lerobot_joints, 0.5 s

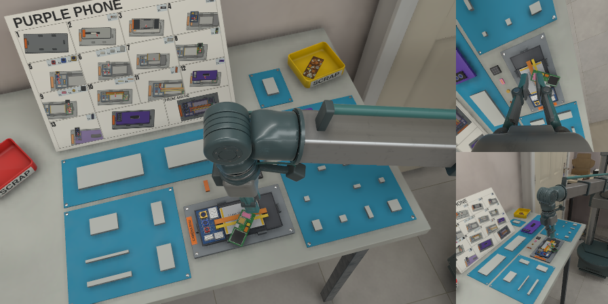R joints 13 98 236 230 1 -108 7, 906 -189 72, -17 5 -98, 34 94 -1, 14. Torso joints 531. Base. Camera 1011 147 813, -10 -52 -85, -97 24 -4
{"j1.pos": 12.6, "j2.pos": 97.9, "j3.pos": 235.7, "j4.pos": 229.7, "j5.pos": 0.6, "j6.pos": -107.9, "j7.pos": 7.2, "grip.pos": 15, "t1.pos": 531.3, "forward.pos": 0.0, "left.pos": 0.0, "turn_left.pos": 0.0}

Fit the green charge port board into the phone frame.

{"j1.pos": 12.4, "j2.pos": 95.7, "j3.pos": 267.6, "j4.pos": 261.7, "j5.pos": 6.9, "j6.pos": -113.9, "j7.pos": 27.4, "grip.pos": 15, "t1.pos": 531.3, "forward.pos": 0.0, "left.pos": 0.1, "turn_left.pos": 0.0}
